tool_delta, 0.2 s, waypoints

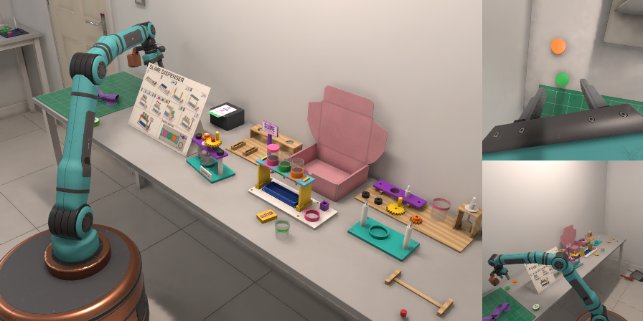R -411 910 2345, 24 97 -11, -40 0 -92, 66. Base. Camera 1838, 0 51 86, 100 0 0

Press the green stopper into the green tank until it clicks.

R480496567500500500500 B500500500
